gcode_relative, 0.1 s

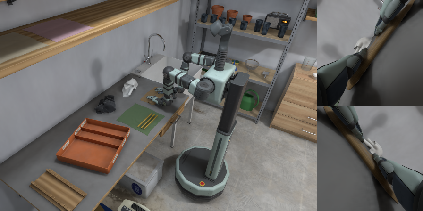R 531 -63 823, 42 9 -90, 88 18 43, 25, tips 47 87 63, 22 120 81, 4 129 86, -15 122 82. L 528 73 820, 40 -9 -91, -89 18 -41, 24, tips 47 -87 62, 22 -120 82, 3 -128 86, -15 -122 82. Base. Camera -305 1377 2039, 41 -67 -62, -84 -54 3

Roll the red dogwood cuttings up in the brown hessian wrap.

T1 G91 G1 X-0.5 Y0.1 Z-1.1 A0.0 B0.0 C0.0 S25.3
T2 G91 G1 X0.0 Y0.0 Z-0.8 A0.0 B0.0 C0.0 S24.8
